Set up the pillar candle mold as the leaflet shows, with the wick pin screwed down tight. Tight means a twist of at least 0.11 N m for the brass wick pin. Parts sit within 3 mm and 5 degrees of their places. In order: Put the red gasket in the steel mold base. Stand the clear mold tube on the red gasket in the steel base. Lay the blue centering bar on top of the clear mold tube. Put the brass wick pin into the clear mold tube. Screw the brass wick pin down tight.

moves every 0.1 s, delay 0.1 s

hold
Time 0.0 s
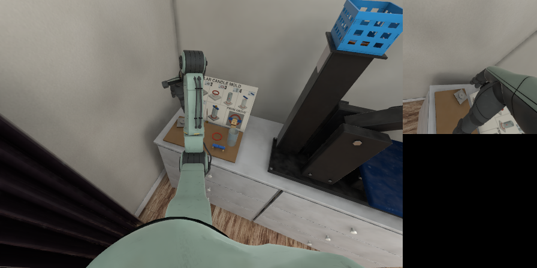C549 R468612402500600500455500589115t519487648i527625649m505626650r484626645e487623326

R504499500
R506498500
hold
hold
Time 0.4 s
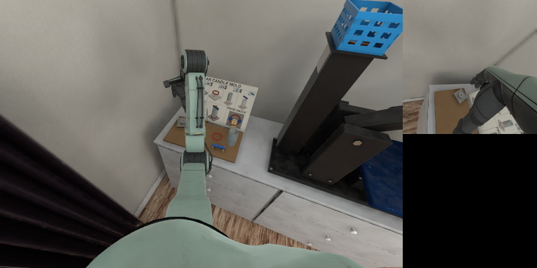C549 R469611402500600500455500589115t519487648i527625649m505626650r484626645e488623326

hold
R500500500501500500500 B501500499
R500500500 B507500492
B516500479
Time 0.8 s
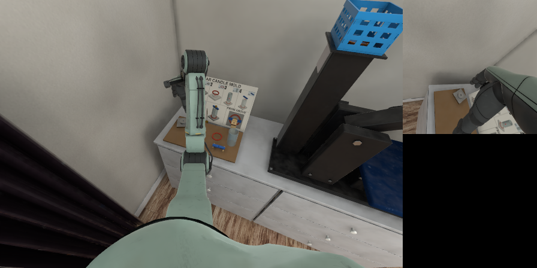C548 R469611402500600501455499589115t519487648i527625649m505626650r484626645e488623327

B527499466
R501503504 B536499455
B542498449
B544498444
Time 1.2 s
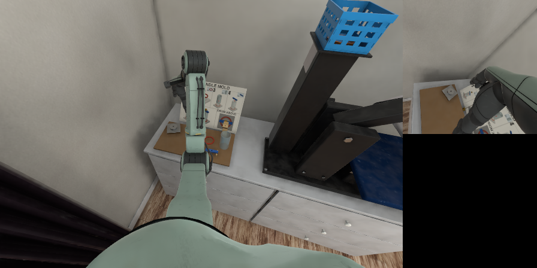C549 R470611402500600501455499589115t519487648i527625649m505626650r484626645e488623326

R501499499 B545498443
B543498446
B538498453
B530499463
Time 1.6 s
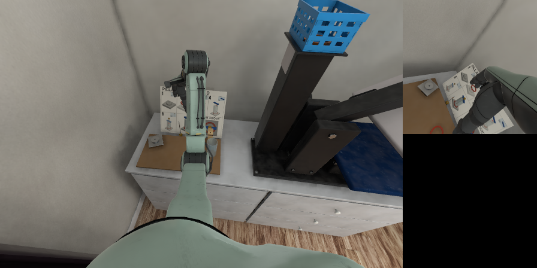C549 R470611402500600501455499589115t519487648i527625649m505626650r484626645e489623325

B520499476
R500498497 B509499488
R499498497
R499498497500500500500
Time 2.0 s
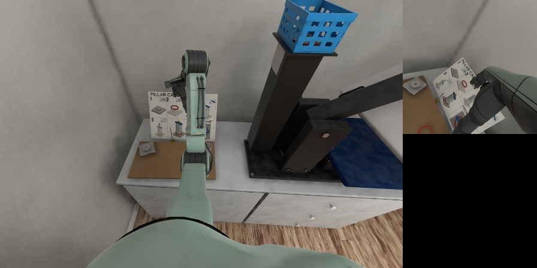C549 R469611402500600501455499589115t519487648i527625649m505626650r484626645e488623326

hold
hold
hold
R500500500
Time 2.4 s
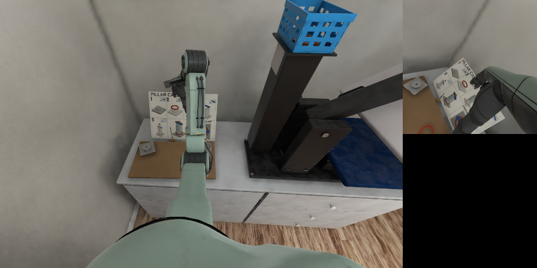C549 R469611402500600500455500589115t519487648i527625649m505626650r484626645e488623326

hold
hold
hold
B500500500
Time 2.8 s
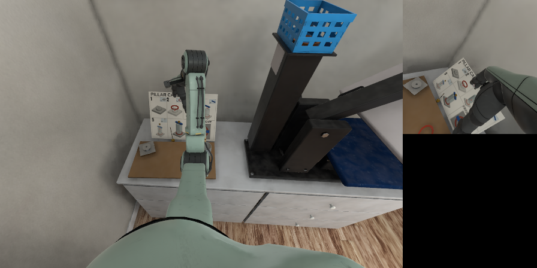C549 R469611402500600501455499589115t519487648i527625649m505626650r484626645e488623326

Ri499500500m500496500
Ri497500500m500472496r500482501
Ri494500500m501440475r500449490
Ri494500499m502441453r502428457
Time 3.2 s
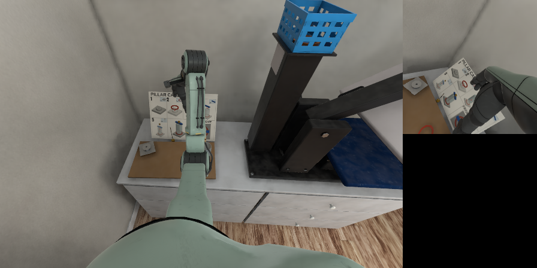C549 R469611402500600501455499589101t519487648i524625649m505590642r484600645e488623326

Rm502465451r503448439
Rm502487472r502480450
Rm501496490
Rm500498494
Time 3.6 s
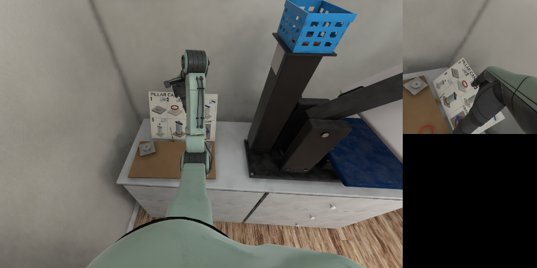C549 R469611402500600501455499589080t520487647i520620650m508553594r486549581e488623326

R500501500t500501500i499500500
R500510500500499499500t500504501i499497500
R499521499501497498500t500507501i500494500
R499533497503494496500t500509501i500492500
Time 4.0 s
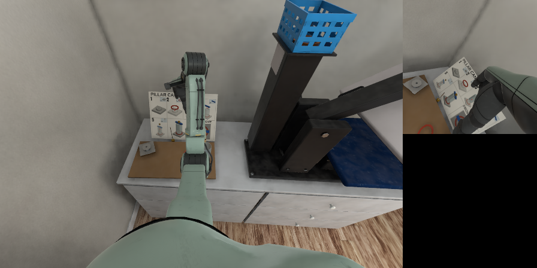C549 R469616402501600501453500588074t520491648i519616650m507552590r486548580e488626324

R499542495504491493500t500510500i500491499
R498546491505489491500t500510500i500490500
R498547486506487491500t500510500i500490497
R498544480507487491500t500510499i500490491
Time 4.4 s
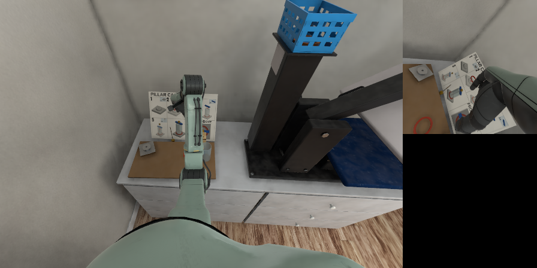C549 R469635398512599510439500579054t520504649i520602649m507552590r486548580e487639311

R499540476508487492500t500510494i500495494
R500537473508487492500t500509492i500498497
R501536471507487492500t500511500i501490497m500500498r500500498
R502539475508487493500t499496504i500499497m501500500r501500500
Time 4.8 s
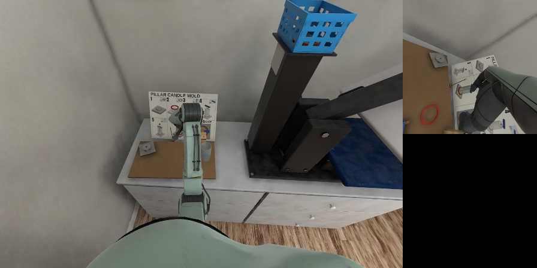C549 R470652387521594525424500565036t520518643i520593642m507552589r486549579e486653292

R503543482508487493500t500498498
R504547490508487494500t500503495i500501500m500500501
R505549497509487494500t501517494i502487499m500500497r499500497
R504545501508489495500t500500495i500501499m499500500r499500500
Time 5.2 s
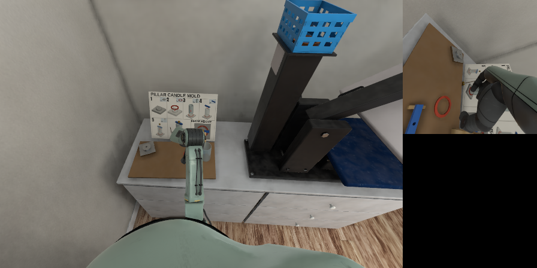C549 R471672383523588542413500549029t520523641i521589640m508552589r487549579e488661273

R504538503506492497500t500499500i500499499m500500499r500500499
R503527503504495498500t501505500i501494498m500500497r500501497
R502518503t500496499i500504500m500500501r500500501
R501509502501499500500i499508501
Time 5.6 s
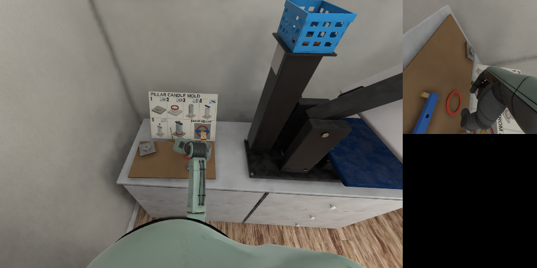C549 R473685385523584549409500541026t521525640i521587639m508552587r486549577e489663267

hold
hold
hold
hold
R500508501
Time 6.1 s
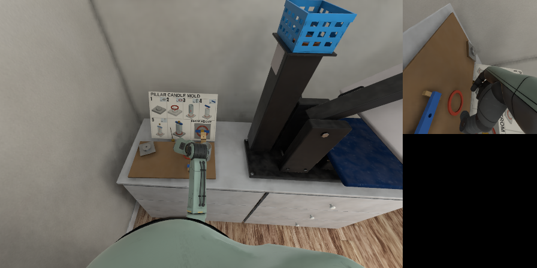C549 R473685385522584550409500541037t520517638i520595640m508552590r486548580e489663267

R501516503
R502520504
R502518504
R501515503
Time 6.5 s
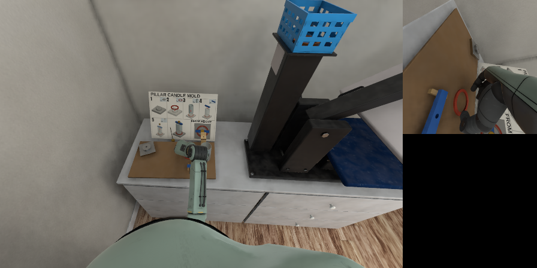C549 R473693386522584550409500541037t520517638i520595640m508552590r486548580e489663266

R501511501
hold
R500503500
Rt501499500
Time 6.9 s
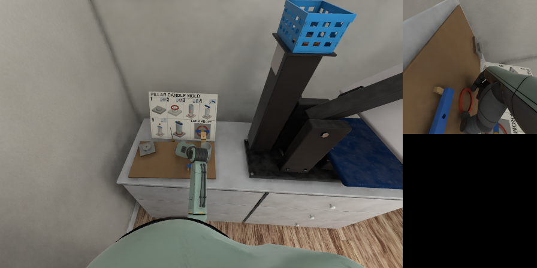C549 R473695387522584550409500541037t519517638i520595640m508552590r486548580e489663266

hold
Rt502502497i501499497
Rt503505492i502496492
Rt503505492i502496492
Rt500502502i500498502
Rt498503504i499493504m500500497r500500497
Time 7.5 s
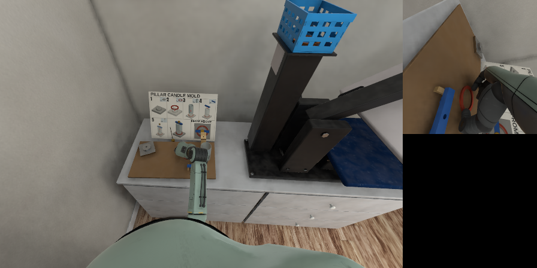C549 R473696387522584550409500541035t522520631i521595633m508552590r486548580e489663266

Rt499505503i500492502m500500496r500500496
R500500500t501508496i502492496m500500496
R498493501500499500500m500500496r500500497
R492483502500497500500t501509495i502491495m500500496r500500497
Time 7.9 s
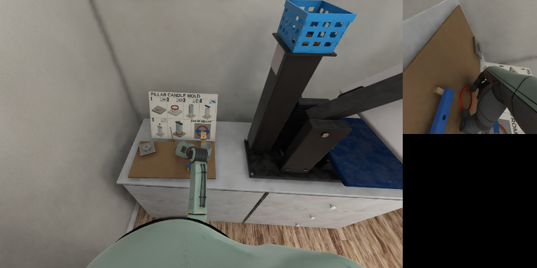C549 R473695387522584550409500541034t521520634i521593636m508552585r486548576e489663266

R479477503500494500500t500510497i501490497m500500496r500501497
R467476505500491500500i501488497m500500497r500501497
R458479506500488500500t500510497i502487497m500501497
R452483507500486500500t500511497r500501498
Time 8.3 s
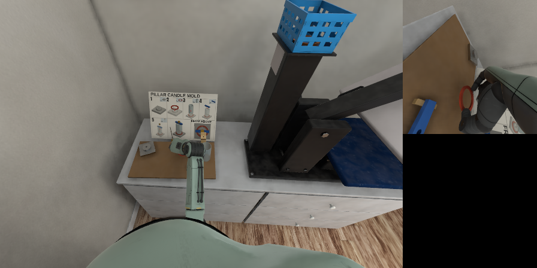C549 R462686389517584552405500531034t521520633i521594635m508553580r486549572e487661273

R450487507500485500500i502486496m500501498r500501498
R449489507500484500500t501512497i502485496r500501498
R449492507500484501500
R449495508500484501500t501513496m500500498r500501498
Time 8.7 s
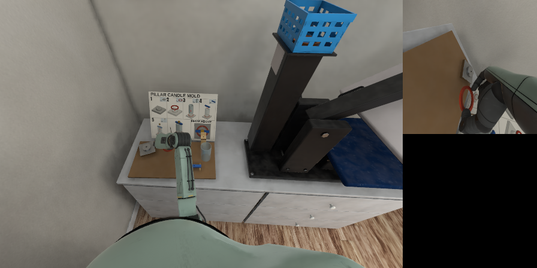C549 R439680392505583555400501508034t521520633i521594635m508554578r486551569e481657284

R449499508500484501500
R450503508500485501500
R457509507500488500500
R466514505500491500500
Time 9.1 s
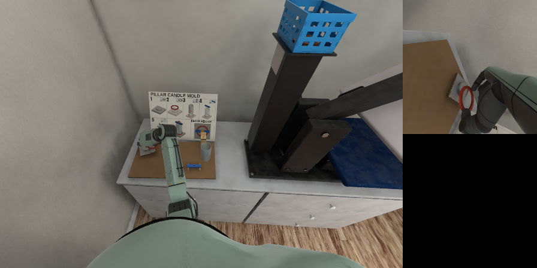C549 R417681395492584554401501485034t521520633i521594635m508554576r486552568e473651294

R480515503500495501500
R492513501500497501500
R499508500500499501500
hold
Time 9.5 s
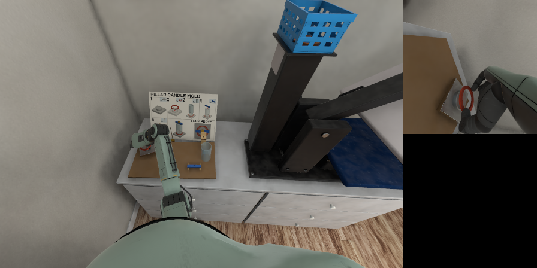C549 R409686396488584553402501478034t521520633i521594635m508554576r486552568e471649296

hold
hold
hold
R501502501498500500500
R501503502497500500500
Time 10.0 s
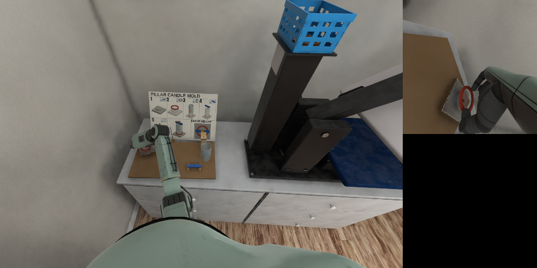C549 R409687396488584553402500478034t521520633i521594635m508554576r486552568e471649296

R501502503496500500500
R501503503496500500500
R501505502
R500508500499500500500
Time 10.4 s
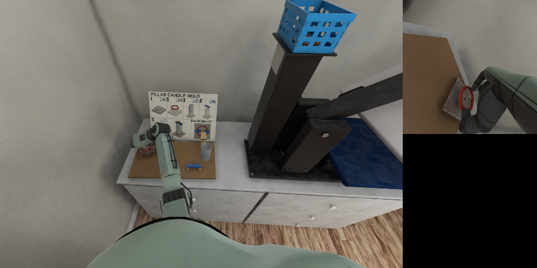C549 R409688397488587548402499478034t521520633i521594635m508554576r486552568e471647299

R500508500
R500508500
R500507500
R500505500
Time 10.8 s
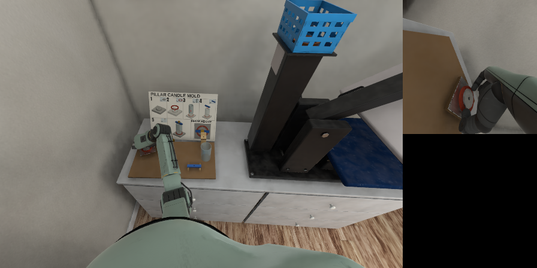C549 R409692397488587548402499478034t521520633i521594635m508554576r486552568e471647299

hold
hold
Rt500507498i501492498
R501500499t501500500i501500500
R505492498t500499501i500501501
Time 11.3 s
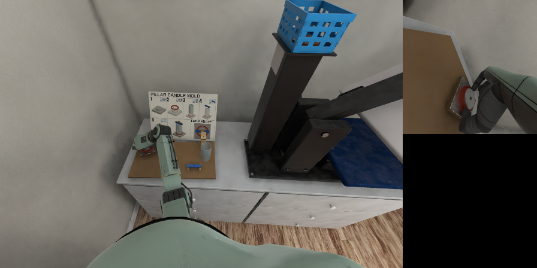C549 R410692397488587548402499478035t521520633i521594635m508554576r486552568e471647299

R510483497500501500500t499499502i500501502
R521476495501502500500t499498503i499501503m500500501r500500501
R532475493501503500500t499495509i499503508m500499506r500498505
R538476492501504500500t500493512i499506513m500500507r500499506
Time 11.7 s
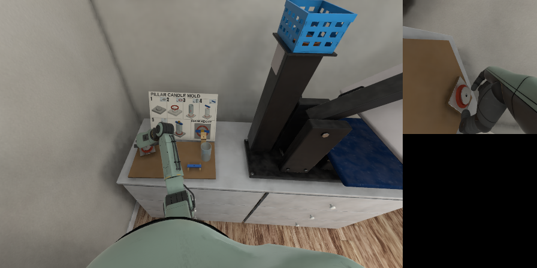C549 R418683395489586549402499481039t520517638i520597640m508553578r486551570e475650296

R542478490501504500500t499493510i500504509m500500507r500499506
R544480489501504500500t500495505i500504504m500500507r500499506
R545481490500505499500t502498502i500502501r500498505
R545483490500505499500t502498501m500499504r500499504
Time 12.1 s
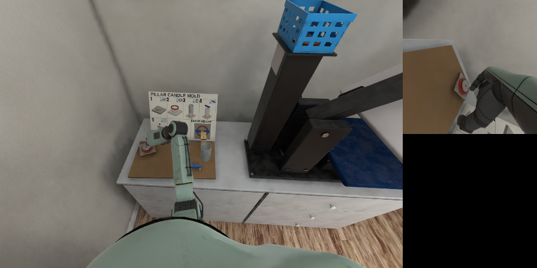C549 R437674390493585552401499487050t520510648i520604650m508553588r486549578e482654290

R546484490501505500500
R546485489501505500500t498499500m500500501
R546485490501505499500
R546487490501505499500
